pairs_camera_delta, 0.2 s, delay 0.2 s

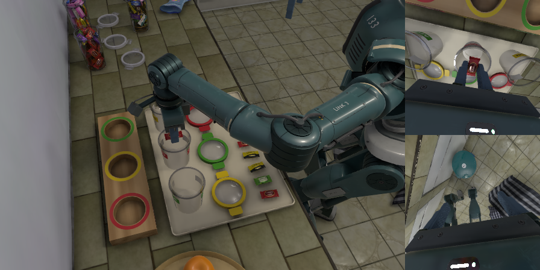R 322 -448 1123, 0 64 77, 48 -68 56, 110. L -76 -3 846, 1 64 77, -24 -75 62, 22. Base. Camera 772, 0 -64 -77

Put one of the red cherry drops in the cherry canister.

R: position x=+0 y=+0 z=+0 | L: position x=+1 y=+41 z=+48 rotation rx=+0.1 ry=+0.0 rz=+0.0 grip=-8 | base forward=+0 left=+0 turn_left=+0.0
